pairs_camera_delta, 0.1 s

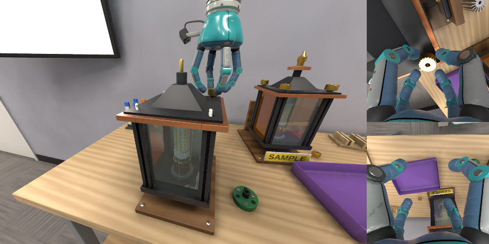R 357 -39 31, 1 91 42, -50 -36 79, 78, tips 0 -46 123, 45 0 123, 0 46 123, -46 0 123. L 70 -79 275, 0 91 41, -10 -41 91, 35, tips 0 24 123, 24 0 123, 0 -25 123, -25 0 123. Base. Head 10 24. Camera 1073, 0 -91 -41

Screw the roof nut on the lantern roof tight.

R: position x=+0 y=+0 z=+0 grip=-1 thumb thumb_x=+0 thumb_y=+1 thumb_z=+0 index index_x=+0 index_y=+0 index_z=+0 middle middle_x=+0 middle_y=+1 middle_z=+0 ring ring_x=+0 ring_y=+0 ring_z=+0 | L: position x=+0 y=+2 z=+0 rotation rx=-0.1 ry=-23.1 rz=-10.4 grip=-6 thumb thumb_x=+0 thumb_y=-4 thumb_z=+0 index index_x=-5 index_y=+0 index_z=+0 middle middle_x=+0 middle_y=+4 middle_z=+0 ring ring_x=+5 ring_y=+0 ring_z=+0 | base forward=+0 left=+0 turn_left=+0.0 | head pan=-0.1 tilt=+0.0
